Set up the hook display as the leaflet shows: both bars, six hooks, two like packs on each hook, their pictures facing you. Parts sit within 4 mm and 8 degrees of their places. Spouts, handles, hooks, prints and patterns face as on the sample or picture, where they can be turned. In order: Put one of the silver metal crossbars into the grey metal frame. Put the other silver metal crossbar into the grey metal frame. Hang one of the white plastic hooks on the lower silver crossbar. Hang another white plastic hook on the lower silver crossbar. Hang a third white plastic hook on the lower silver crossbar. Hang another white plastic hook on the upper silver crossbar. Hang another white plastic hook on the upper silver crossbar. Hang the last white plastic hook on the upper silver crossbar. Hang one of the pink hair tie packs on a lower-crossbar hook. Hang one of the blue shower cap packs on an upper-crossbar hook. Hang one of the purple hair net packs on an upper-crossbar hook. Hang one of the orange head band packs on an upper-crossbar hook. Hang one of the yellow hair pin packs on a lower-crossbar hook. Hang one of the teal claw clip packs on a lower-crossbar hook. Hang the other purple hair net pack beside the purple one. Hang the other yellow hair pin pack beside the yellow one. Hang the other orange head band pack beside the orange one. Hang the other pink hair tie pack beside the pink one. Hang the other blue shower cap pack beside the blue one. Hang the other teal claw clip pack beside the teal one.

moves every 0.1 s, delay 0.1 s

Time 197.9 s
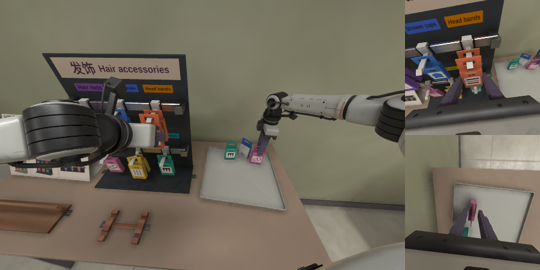C539 R573623371500600500481500402033e603535306 L462568336504564576600500494057e389529258 E482538

R500508500 L501504505
R500503500 L500504503
L500502502
hold
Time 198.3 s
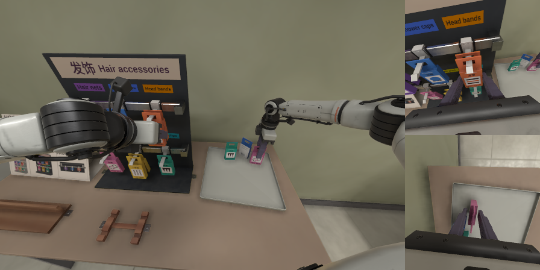C539 R573628371500600500481500402033e603536306 L462569339504564577600500494057e390531259 E482538

hold
L500500500
R500500500500500500481 L500501500500500500517
hold
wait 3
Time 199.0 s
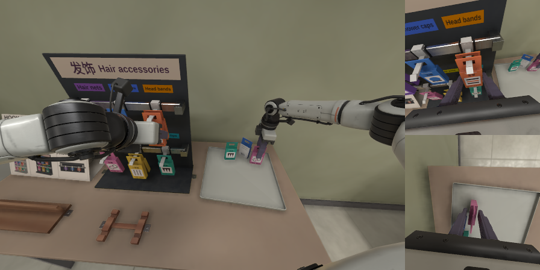C539 R573628371500600500481500402033e603536306 L462570339504564577600500494057e390531259 E482538

hold
R500499500
R500494500 L499498496
R500485500 L499496490
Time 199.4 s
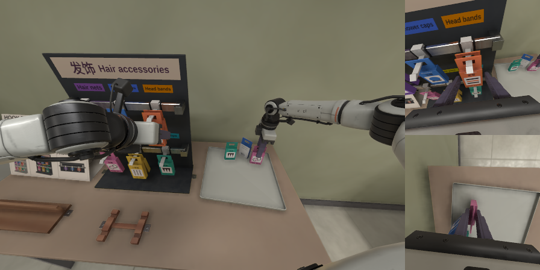C539 R573627371500600500481500402019e603536306 L462570339504564576600500494074e390531259 E482538

R500472500 L499494480
R500460500 L501493473500502500500e491492489
R499450500 L509496474500508500500
R498446498499501500500 L518502478500514500500
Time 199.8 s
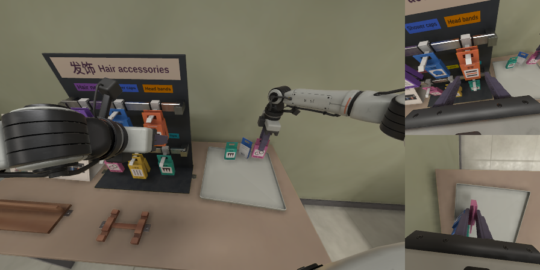C539 R573613371500600500481500402019e604532305 L462567330507564577600500491074e387529256 E482538

R492451493499503500500e500478496 L531510484499523500500
R483460487499506500500e499481497 L542516488499531500500
R471472478498511500500e499486497 L547520489500535500500
R461484471498515500500 L549521489500537499500
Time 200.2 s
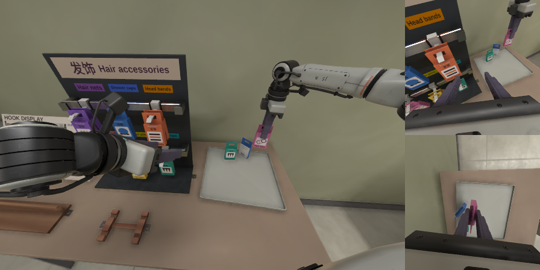C539 R567593367500600500474500404019e605524303 L478572323535565568589501454074e384532252 E482538

R453491465498518501500 L545519489500534499500
R448495462498519502500 L538515490500529499500
R447496461498520502500 L526511493500520500500
R447496460497520502500e485488506 L514506496500512500500e505500507
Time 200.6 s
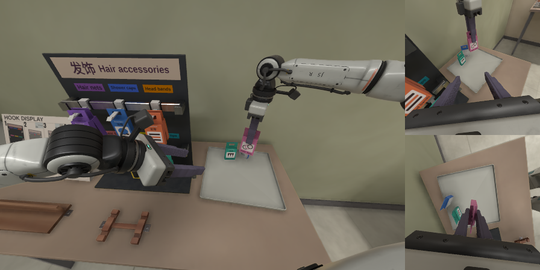C539 R546589351499600498449497414019e604520303 L496580318562564544558500419074e385537255 E482538

R447496460497520502500 L506503498500506500500
R448496461498520502500
R450496464498519502500
R455496467498517502500
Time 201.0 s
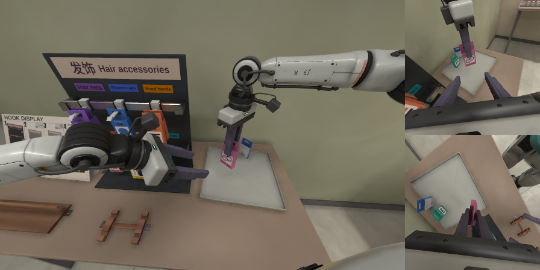C539 R523587334496600496425494434019e596515306 L498581317565564539552500414074e387538257 E482538

R465497475499513502500
R477499483500509502500
R488499491e493493500
Re497497500
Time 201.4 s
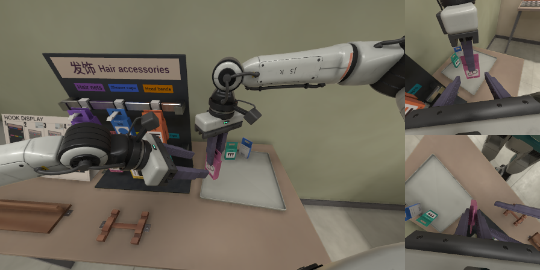C539 R509586324493600496415492448019e587511309 L498581317565564540552500414074e387538257 E482538

R499500500499501500500
L500500500
R500500501500500500500
hold
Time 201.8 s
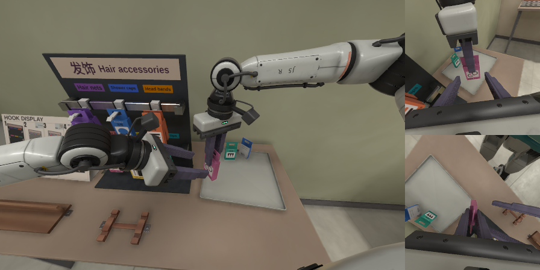C539 R509586323493600495415491449019e586510309 L498581317565564540552500414074e387538257 E482538

L501500500
L503502502
L506506503
L511512506
L515516510
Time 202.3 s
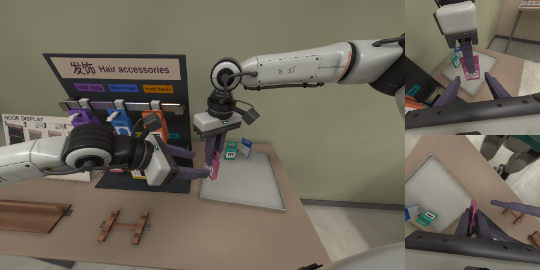C539 R509586324493600495415491449019e586510309 L500582318565565540552500414074e388538258 E482538

L518517511
L517517510500501500500
L512513508
L507507505500500500479
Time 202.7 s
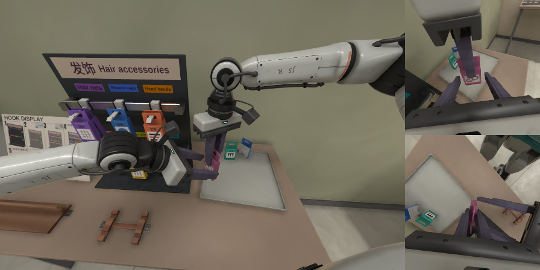C539 R509586324493600495415491449019e586510309 L507590322566565539551500414074e395543264 E482538

L503503502
hold
L500500500
hold
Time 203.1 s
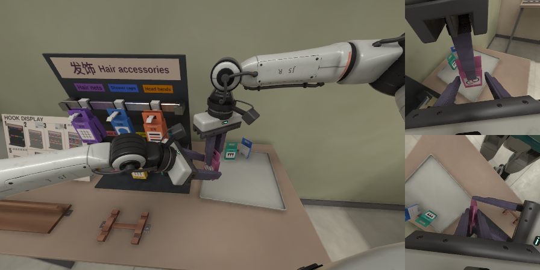C539 R509586324493600495415491449019e586510309 L509592324566565539551500414074e397544265 E482538

hold
R500500500500500500514
hold
hold
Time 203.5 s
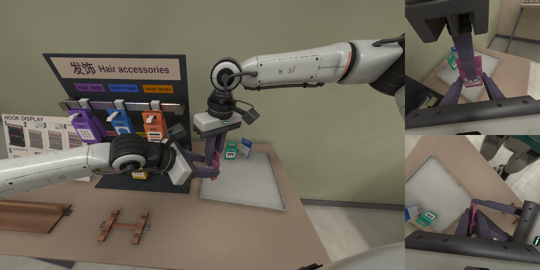C539 R509586323493600495415491449019e586510309 L509592324566565539551500414058e397544265 E482538

hold
R500499500
R501493500
R501484501
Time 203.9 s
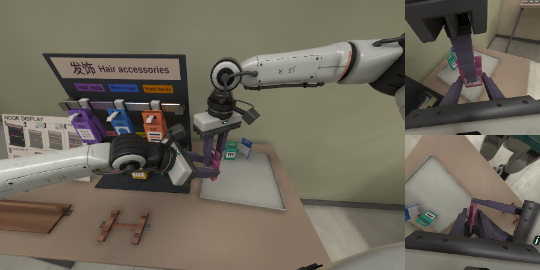C539 R509586323493600495415491449033e586510309 L509592324566565539551500414057e397544265 E482538

R503471502
R505462504 L499500500
R511464511500499500500 L496501500500499500500
R518473520501498499500e506492493 L490502499500497499500
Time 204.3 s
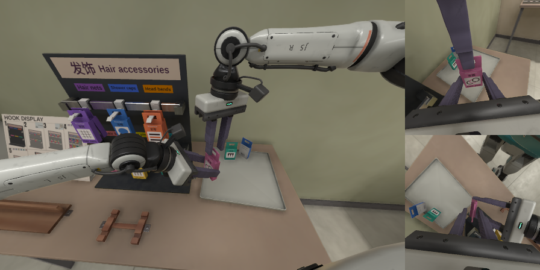C539 R511572325493600496415491448033e587507307 L509592324566565539551500414057e397544265 E482538

R525487530501497499500 L478506498500494500500
R531500537501496498500 L464510497500491500500e477503478
R534512540501496498500 L450514496500487500500e469506467
R534521540501497498500 L441516495500485500500e467509459
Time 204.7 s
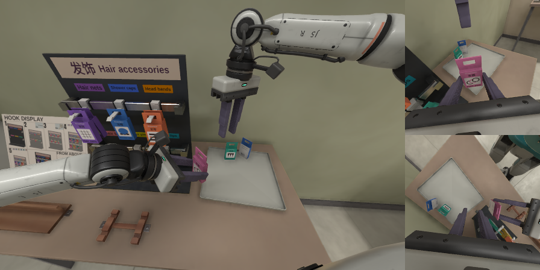C539 R523568339494600496418493444033e591507305 L496595323561564546561500421057e390545259 E482538

R533529539501497498500 L437517494500484500500
R532535539501496498500 L436517494500483500500
R533538539502496499500 L435517496499483500500
R533539540502497499500 L435517499499483501500e483502457
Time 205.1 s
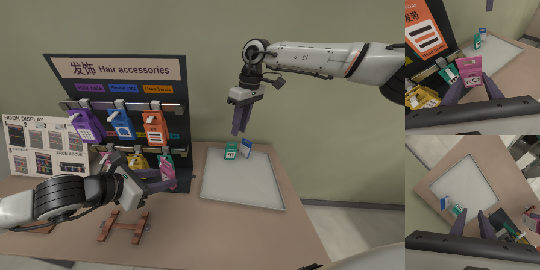C539 R538582357497600496421495439033e594515307 L468603320548564560579499438057e376551239 E482538

R533540540502497498500 L436517504500483501500e488498464
R532539540502496498500 L436518508500483500500
R530536537502496499500 L435518511500484500500
R526532533502497499500 L435517513500483500500
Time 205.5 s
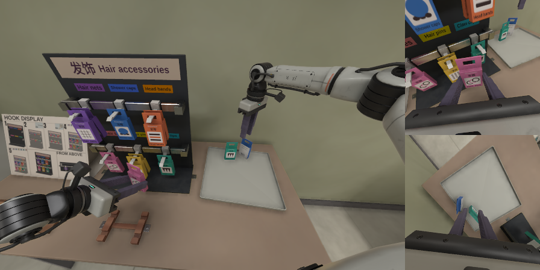C539 R553599374499600498424498435033e592524311 L439610322530564570592499461057e370551221 E482538

R519524525502498499500 L436516514500483501500
R511515517502498499500 L438516513500484501500
R505507508 L448513510500486500500e500501496
L460510508500489500500e500500499
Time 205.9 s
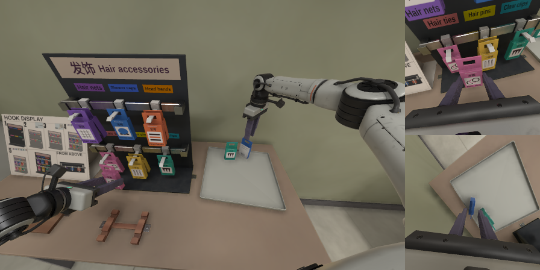C539 R560608383500600499426499432033e587531314 L411618328512565575599500484057e369553214 E482538

R500500501 L475506505500493501500
L488503502
L496501501500499500500
hold
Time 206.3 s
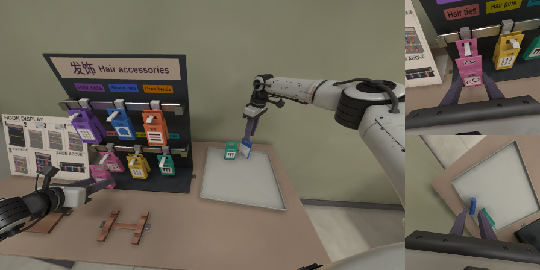C539 R560609384500600500426500432033e586531314 L401620330505565576600500493057e369553213 E482538

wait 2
L500500500
R499502500 L500500502
R499506500 L500500505501499500500
R500513500 L501498510
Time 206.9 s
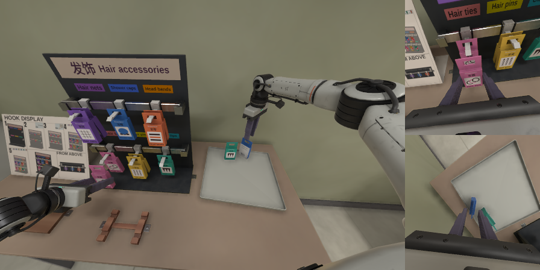C539 R560609384500600500426500433033e586531314 L401620330506565576600500493057e369553214 E482538

R500522500 L502497514
R499528500 L501496518
R499532500 L501495521
R500528500 L501496518
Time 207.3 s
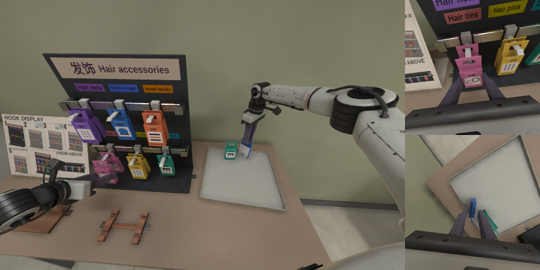C539 R560618384500600500426500432033e585536315 L402619336505564577600500494057e370554219 E482538

R500521500 L501500512
R500512501 L500503507
R499505500 L500504505
L500503503
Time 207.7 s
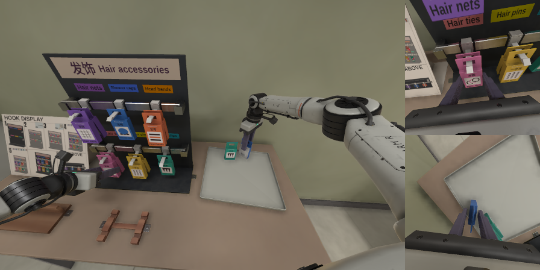C539 R560628384500600500426500433033e584541315 L402619342505564577600500494057e371555224 E482538

hold
L500500500
hold
hold
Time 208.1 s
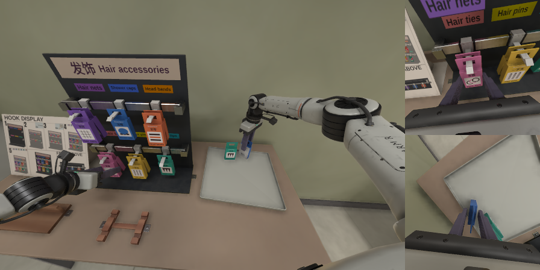C539 R560628384500600500426500433033e584541315 L402620343505564577600500494057e372556225 E482538

hold
R500500500500500500481 L500501500500500501517
hold
hold
hold
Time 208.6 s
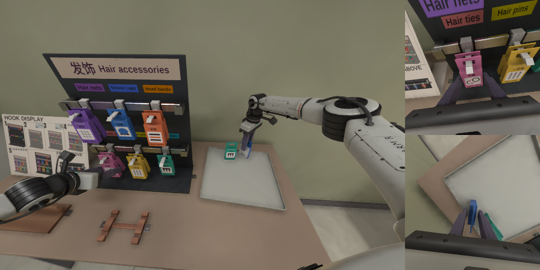C539 R560628384500600500426500433023e584541315 L402620343504564577600501494073e372556225 E482538

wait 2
R500499500 L500500499
R500494500 L500498495
R500486500 L500496490
R500472500e504483498 L499494481e494491483
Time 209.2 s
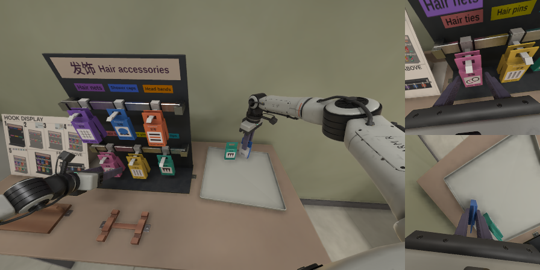C539 R560627384500600500426500432019e584540315 L402620342504564577600501494074e371556224 E482538

R500460500 L501491474500502499500
R500450500 L510485473500507499500
R499446499500498500500 L521481475500513500500
R494450494500494500500 L536476479500521500500
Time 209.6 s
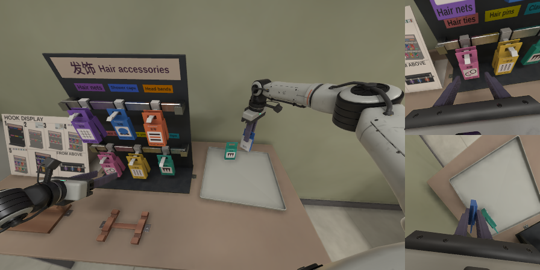C539 R560610384500600500426500433019e586531314 L404615332508564577599500489074e369551215 E482538

R488459488500488499500 L548471483499527500500
R479473481500481499500 L552469485499529500500
R472484475500475500500 L553469484500530500500
R467490470500469500500e507489494 L555468483500532500500
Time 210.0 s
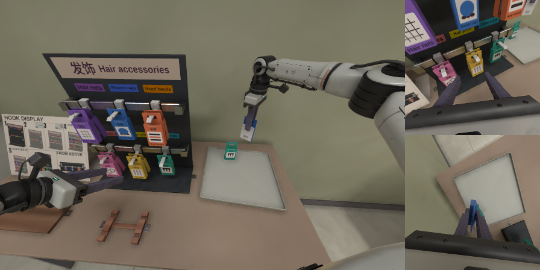C539 R554592379501600501440501420019e589523312 L423603324535564568589500454074e368544211 E482538

R462493466500465500500 L557465481500534500500
R459495463500463500500 L557464480500535499500
R458496463501462500500 L557465480499534499500
R458496463501462500500 L549469482500529500500e510494538
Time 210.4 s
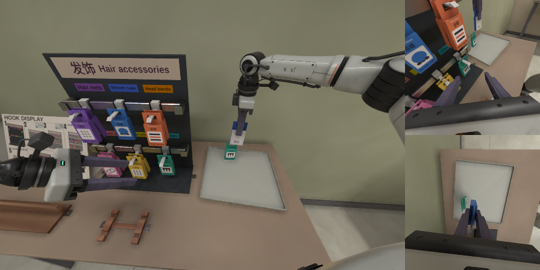C539 R538588364501600503488503401019e591519310 L447588315563564543556500417074e369542220 E482538

R458495463500462501500 L538475485500524500500e510492533
R458494462500462501500 L524484490500516499500
R457495462500462501500 L513492495500508499500
R457495462500462501500e480493505 L505497497500503500500
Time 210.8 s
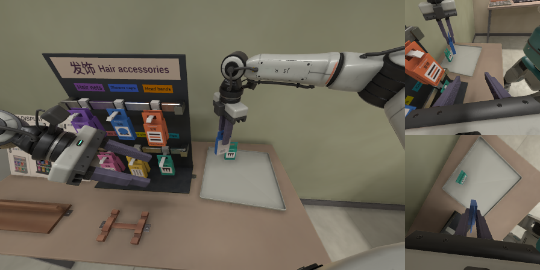C539 R519586347498600505546505411019e587517311 L464577309575564517522500402074e373539234 E482538

R458495463500462501500
R458495463500462501500
R458496462500463502500
R459495462500463502500
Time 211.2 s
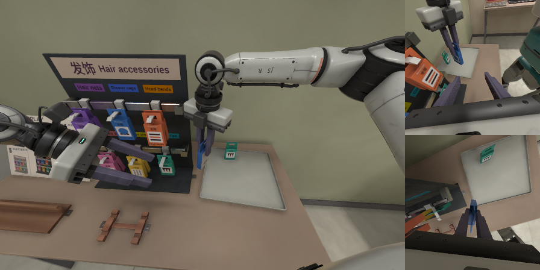C539 R500584331495600503588506452019e577515313 L466576308575564515519500402074e374539236 E482538

R460495463500464501500
R466496469500469501500e470497502
R474497476499476501500
R484497485499485502500
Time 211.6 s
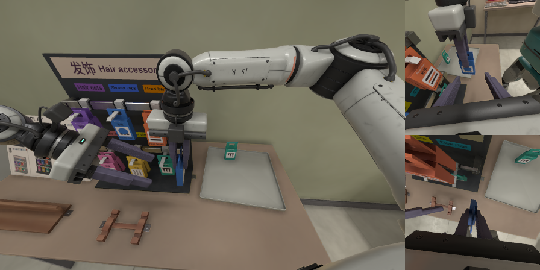C539 R483582315493600500600507504019e563514315 L466576308575564515519500402074e374539236 E482538

R492499493500493501500
R497500498500497500500
hold
hold
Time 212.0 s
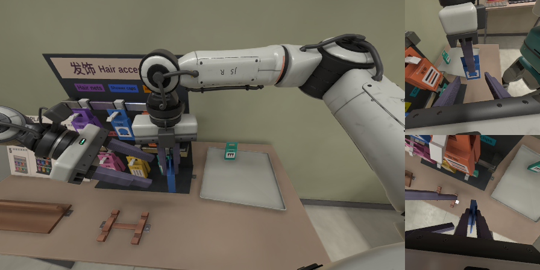C539 R478581310492600498598508519019e559514315 L466576308575564515520500402074e374539236 E482538

L503502501
L507506502
L513512503
L518516503
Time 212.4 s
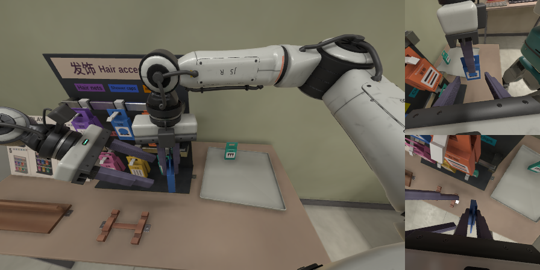C539 R478581310492600498598508520019e559514315 L467578308575564515520500402074e374540237 E482538

L520518503500499500500
L519517503
L515512503
L509507502500500500479
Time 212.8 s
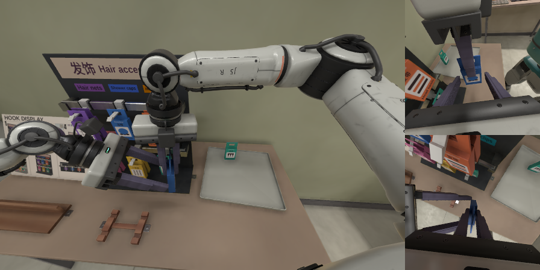C539 R478581310492600498598508519019e559514315 L476585310575564515520500402074e377542242 E482538

L504504501
hold
hold
hold
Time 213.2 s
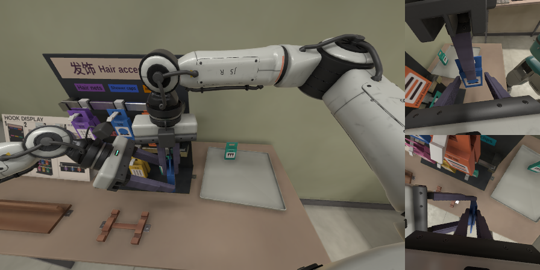C539 R478581310492600498598508519019e559514315 L478587310575564515520500402062e378543244 E482538

hold
R500500500500500500514
hold
hold
hold
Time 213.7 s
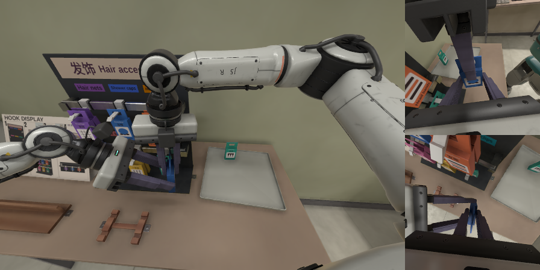C539 R478581310492600498598508519032e559514315 L478587310575565515520500402057e378543244 E482538

R500499500
R501493500
R501484500
R503471501
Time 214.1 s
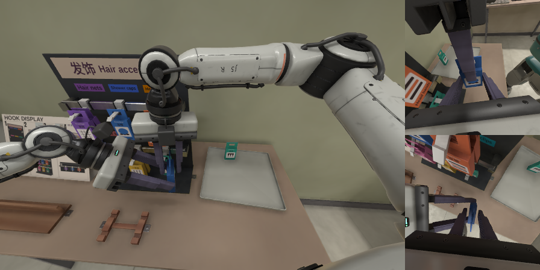C539 R478579310492600498598508519033e559514315 L478587310575565515520500402057e378543244 E482538

R505461503499502501500 L499500500500499500500
R511461509497507501500 L497499501500497500500
R518467517495513502500 L494497503500494500500
R527478527492520504500e532500497 L485494508500487500500
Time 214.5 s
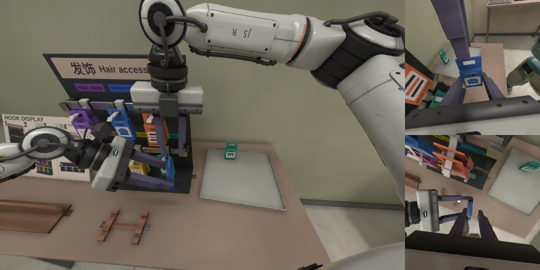C539 R482563314490599496599510512033e562509313 L477587311574565518523500403057e377543243 E482538

R534488536489527506500e541507497 L475490512500479500500
R537496541488531508500e544514497 L465486516500471500500
R538503543488532508500e542518496 L458484518500465500500
R537511542488531508500e538521495 L455484518499463500500
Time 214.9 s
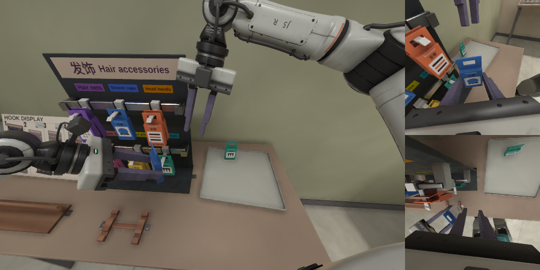C539 R497558330476596487593519468033e578511312 L464582317563565544557500418057e373537233 E482538

R535518542489530507500e533521494 L454484518499463500500
R535525542489530507500e530521493 L453484518500463500500
R534530541489529507500 L453483517500464500500
R533535539490527507500 L459485513500468500500
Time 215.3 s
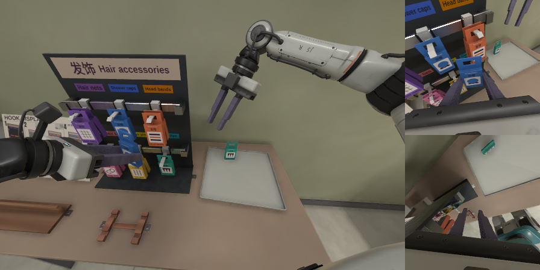C539 R513568348458589485565518426033e594521309 L444575324530565570592500461057e370530224 E482538

R531540537491526506500 L468489510501475500500
R529544535492525505500 L480493506501484500500
R527546533492523505500 L491497503500492500500
R526546532492522505500 L497499501
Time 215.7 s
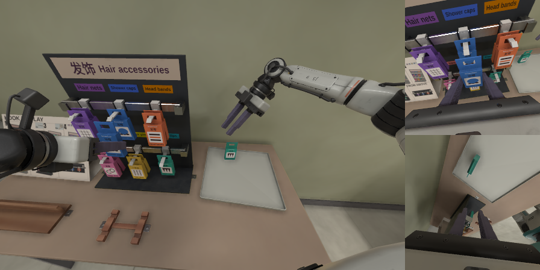C539 R527586365445583492530510405033e602532306 L432570328506564577600500492057e371529226 E482538

R525544531493521506500
R520536525495517505500
R515527519497512504500
R508515512499507502500
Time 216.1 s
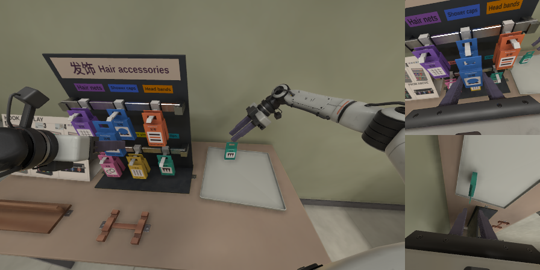C539 R537604377437577500501501400033e603541306 L431570328505564577600500493057e371528227 E482538

R504507505499504500500
R501501501500502500500
R500500500
hold
